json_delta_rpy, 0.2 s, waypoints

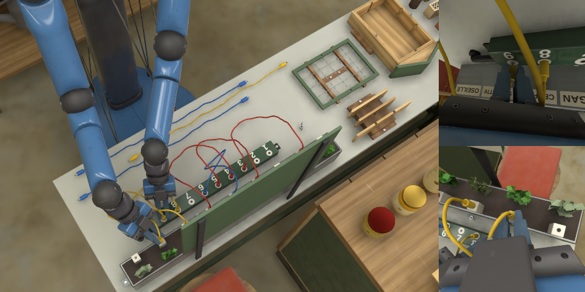R 693 -262 153, 59 28 -76, 43 -90 0, 12. L 619 -202 58, 59 -27 -76, 42 91 0, 12. Base. Camera 997 -348 1620, -28 25 -93, 56 83 6

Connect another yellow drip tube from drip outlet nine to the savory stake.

{"right": {"position": {"x": 0.2, "y": 0.0, "z": -13.9}, "rotation": {"roll": -0.2, "pitch": 0.8, "yaw": 0.1}, "grip": 0.00}, "left": {"position": {"x": -0.5, "y": 0.7, "z": -13.8}, "rotation": {"roll": 0.2, "pitch": 0.5, "yaw": 0.1}, "grip": 0.00}, "base": {"forward": -0.2, "left": 0.0, "turn_left": 0.0}}
